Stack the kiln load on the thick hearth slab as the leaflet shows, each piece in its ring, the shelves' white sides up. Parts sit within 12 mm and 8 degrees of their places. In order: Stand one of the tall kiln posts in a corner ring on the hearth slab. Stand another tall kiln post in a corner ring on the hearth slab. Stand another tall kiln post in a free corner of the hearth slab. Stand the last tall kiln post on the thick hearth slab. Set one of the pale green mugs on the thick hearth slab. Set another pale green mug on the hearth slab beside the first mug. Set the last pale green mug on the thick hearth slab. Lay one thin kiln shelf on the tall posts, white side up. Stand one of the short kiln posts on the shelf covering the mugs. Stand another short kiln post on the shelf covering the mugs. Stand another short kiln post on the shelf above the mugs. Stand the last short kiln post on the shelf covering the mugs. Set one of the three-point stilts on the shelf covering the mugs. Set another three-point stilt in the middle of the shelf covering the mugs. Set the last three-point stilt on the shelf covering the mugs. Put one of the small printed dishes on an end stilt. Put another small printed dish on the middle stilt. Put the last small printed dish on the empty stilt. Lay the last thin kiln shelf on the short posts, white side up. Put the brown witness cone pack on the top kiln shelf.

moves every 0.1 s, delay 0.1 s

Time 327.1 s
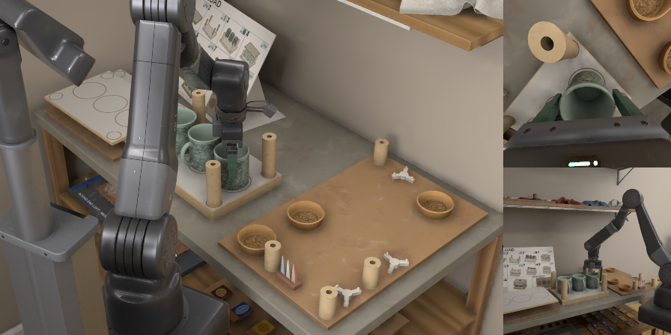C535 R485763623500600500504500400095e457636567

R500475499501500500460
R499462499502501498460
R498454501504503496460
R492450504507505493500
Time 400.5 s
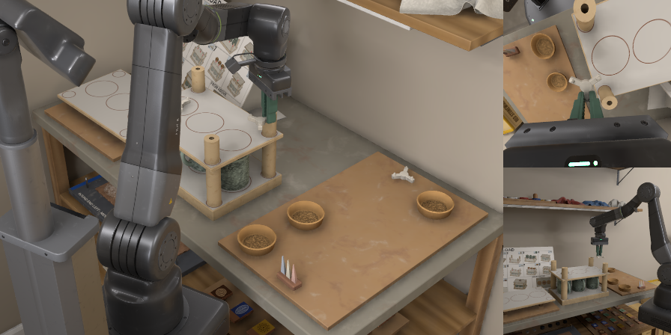C535 R504727619501600499450501587009e459627548

R458491534501493500500
R458497534500493500500
R459504534500494501500
R464517530501494501500
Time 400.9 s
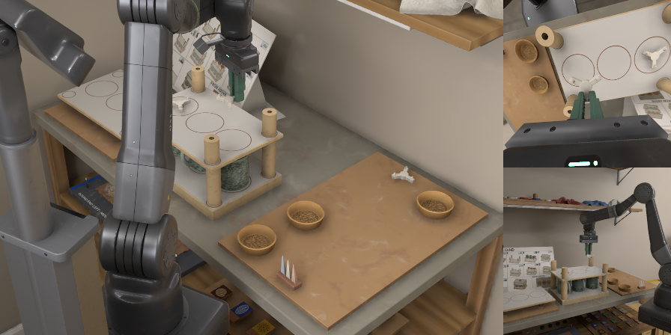C535 R485723634501600500442501581009e454629554

R471529523501494500500
R481533514501495500500
R491529506500497500500
R498518501500498501500
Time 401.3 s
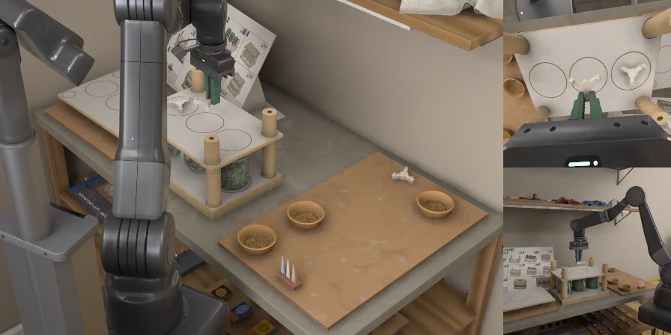C535 R472734645500600500435501576009e450634565

R500507498
R501501498
hold
hold
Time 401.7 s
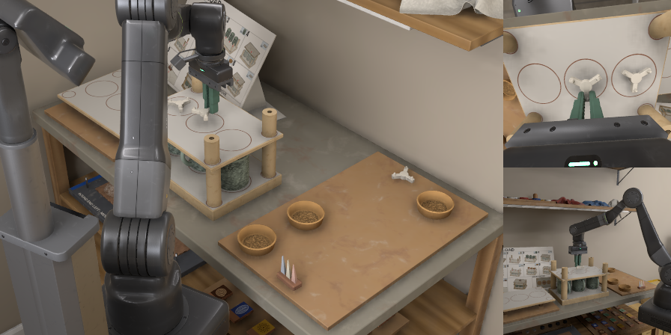C535 R472739645500600500434500575009e450635567

hold
hold
R501499498
R501499497
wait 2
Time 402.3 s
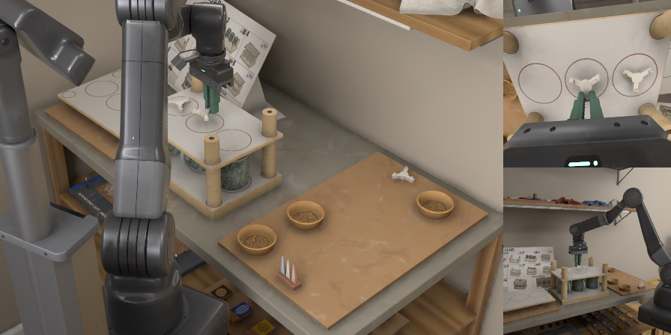C535 R472739645500600500434500575009e450635567

hold
R500506500501500499500
R500513500
R499513500
R500509499500500500514
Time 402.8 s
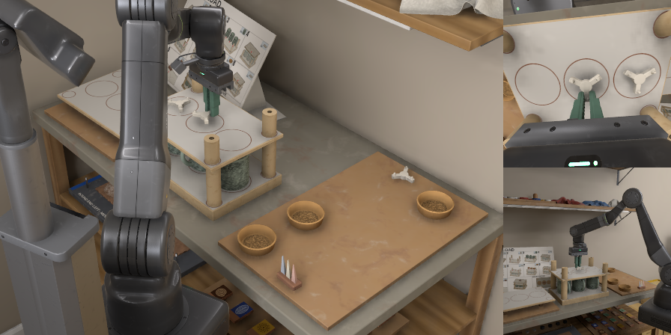C535 R472742645501600500434500575009e450636568

R500505499
hold
hold
hold
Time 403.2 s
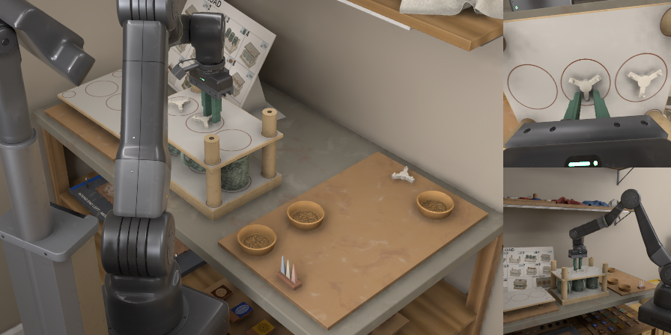C535 R472745645501600500433500575023e450637570

hold
R501489498500500500511
R503479498
R514479498501499500500
R528485498502497500500
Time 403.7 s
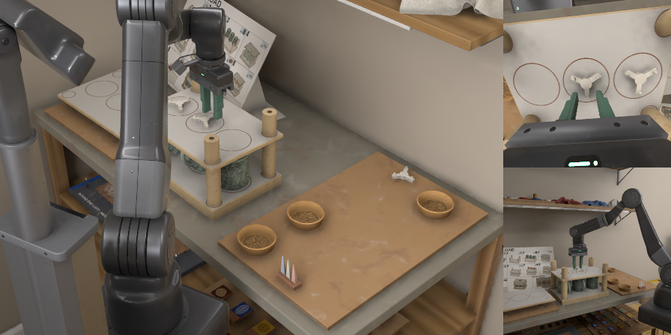C535 R472741645501600500434500575034e450635568

R542493497502495499500
R550499496502495499500
R553504496502495499500
R553506497502494499500
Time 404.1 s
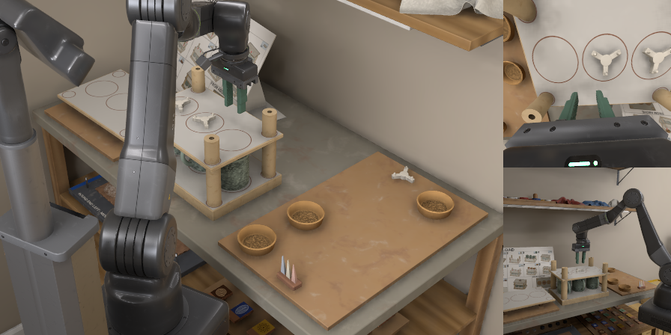C535 R489737645501600503429499571034e457636567

R552508497502494498500
R552509496503494498500
R552509496503494498500
R552509496502494498500
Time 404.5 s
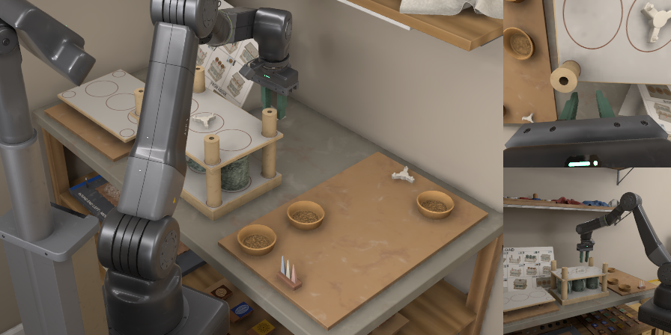C535 R512741644502600506423498564034e468639570

R551510497502494498500
R551511497503494498500
R551511497503494498500
R551511496502494498500
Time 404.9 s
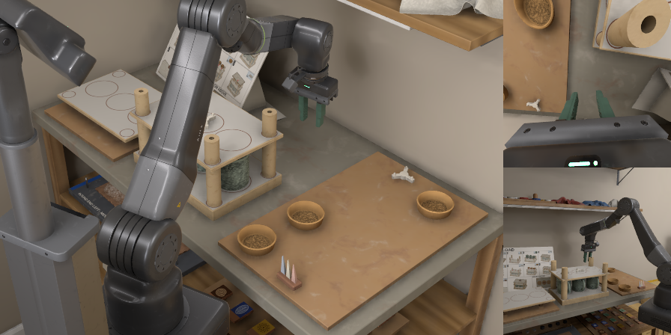C535 R535745643504599510417497556034e480645573

R551512497502494498500
R551512497502494498500
R550513497502495498500
R550514497502495498500
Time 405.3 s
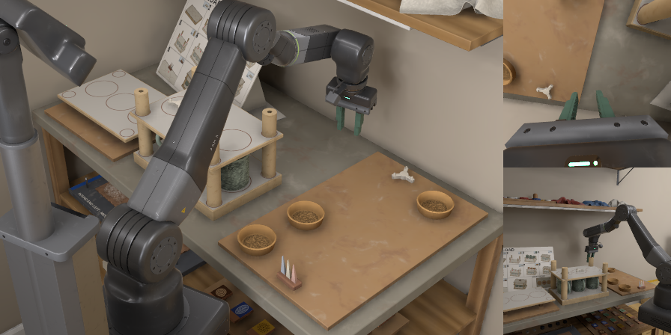C535 R558751642505599513412498548034e493654576

R549516497502494497500
R548519497503494497500
R544522497503495498500
R539524497502496498500
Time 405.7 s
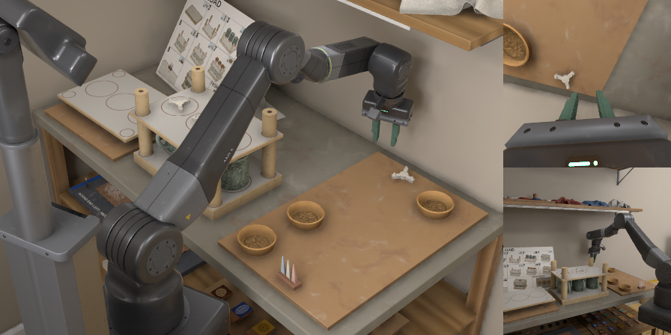C535 R580758641506598517409499540034e506667578

R526522498501497498500
R513518500501498499500
R505510500501499499500
hold
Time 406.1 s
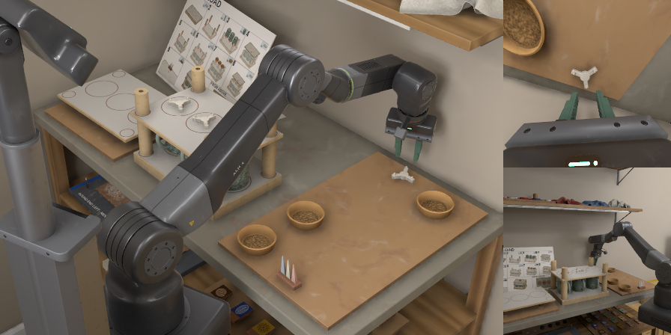C535 R592768640507598519407499536034e515680580

hold
hold
hold
hold
R497498500
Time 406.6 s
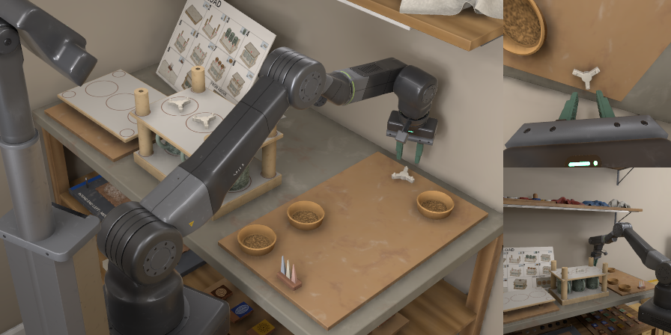C535 R593769640507598520407500536034e516680580

hold
hold
R498499500
hold
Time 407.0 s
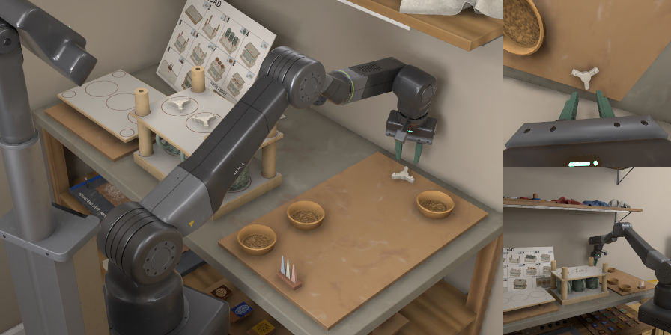C535 R592769640507598520407500536034e515680580

hold
R499510500
R499521500500499500500
R499523500
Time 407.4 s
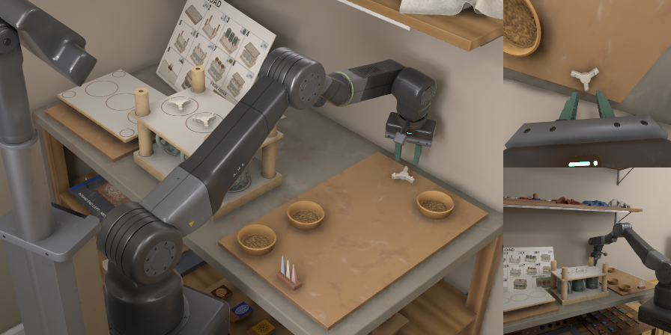C535 R592772640507598520406500535034e516681580

R499517500
R499508499
hold
hold
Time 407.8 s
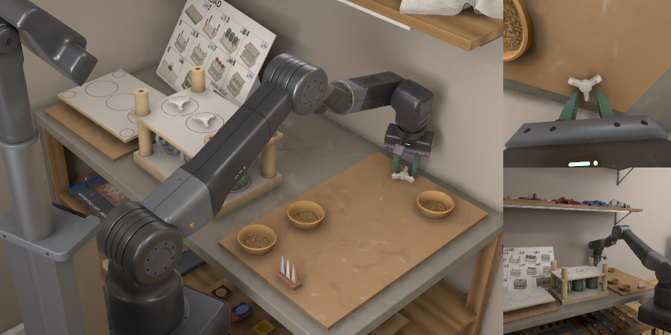C535 R592779640507598520406500535034e517685581

R498499500500500499466
hold
R499499500500500500500
hold
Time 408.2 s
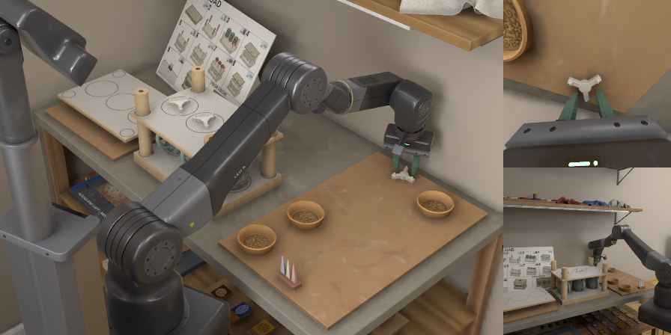C535 R592779640508598520406500535032e517684581

R499499499
hold
R498497499
R498487500
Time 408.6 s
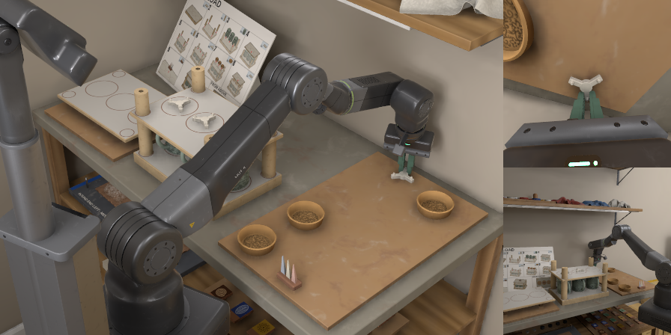C535 R592779640507598519406500535009e517684581

R496475499500501500500
R489463498500503500500
R480457497500505500500
R471456496499505500500
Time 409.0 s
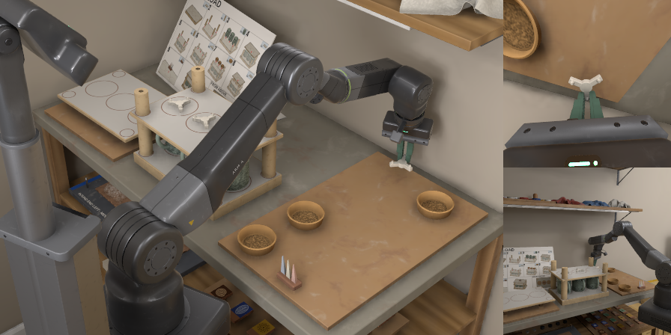C535 R589767640508598520407500538009e514678580

R464460495499505500500
R459464495500505500500
R457467494500506500500
R455470493499506501500
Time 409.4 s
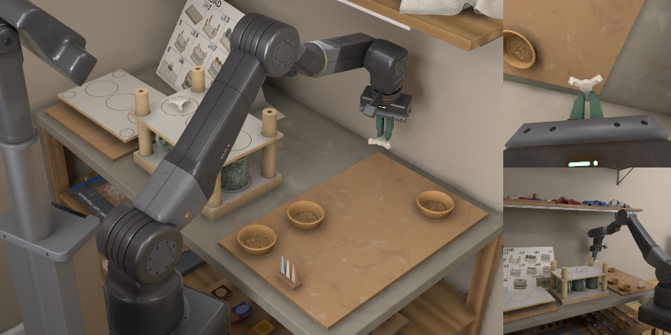C535 R574751638510598519411500545009e502660575

R454472494499506501500
R453475494500506500500
R452476493500505500500
R451477493500505501500
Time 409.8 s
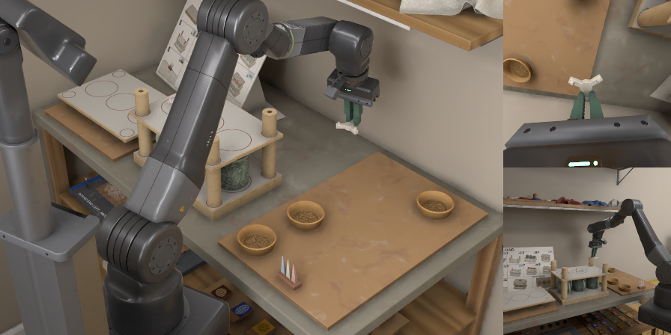C535 R554739635511598517415500553009e487645568

R451478493500506501500
R451479493500506500500
R450480493500506500500
R450482493500506501500
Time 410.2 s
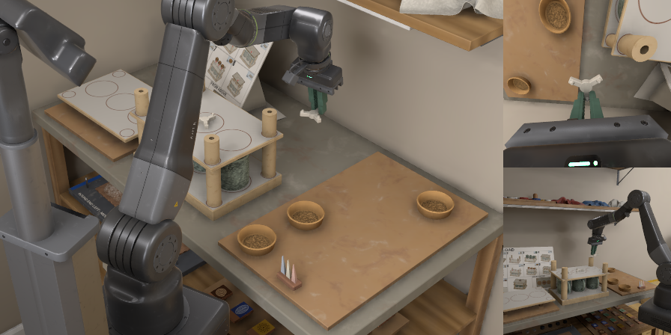C535 R532730632513598516420500560009e473635559

R450484493500506501500
R449487493500506500500
R448491492500505500500
R448499492500505500500
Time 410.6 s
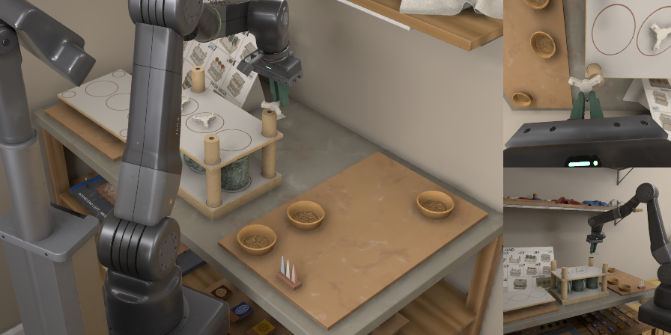C535 R510724629514598515426500567009e460628550

R451509493500505501500
R461522494500505501500
R472531495500504500500
R484530497500503500500
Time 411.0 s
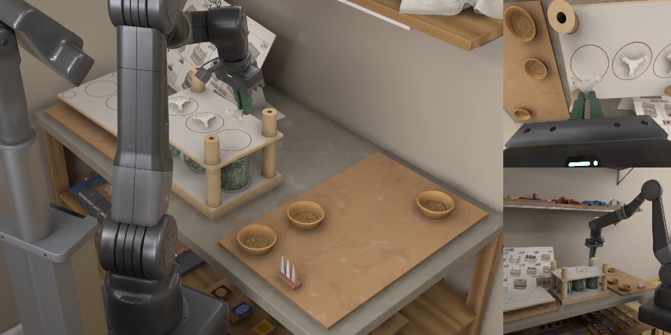C535 R491730627515598514431500573009e453625545

R493523499500502500500
R499512499
R500504499500501500500
hold
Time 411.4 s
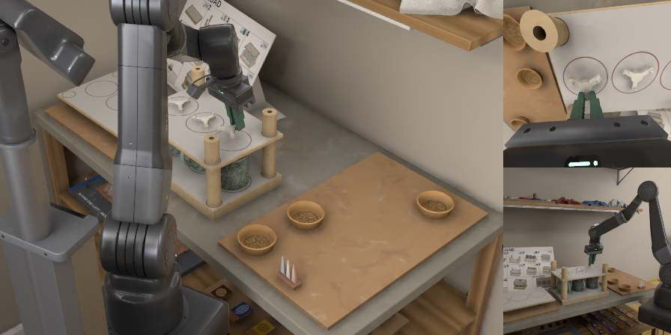C535 R488738627516598514433500575009e452627549

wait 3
R501499498
R502499498
hold
hold
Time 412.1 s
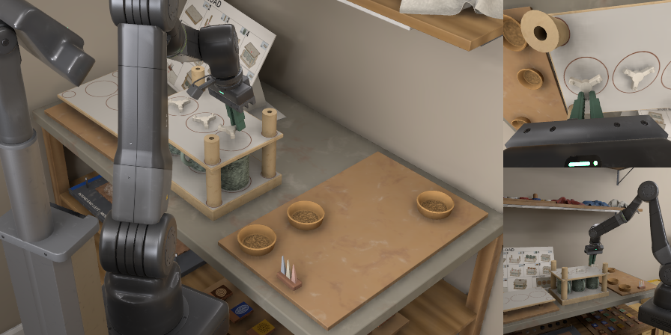C535 R489738626516598514434500575009e452627549

hold
R500507500
R500514500500500501500
R500514500
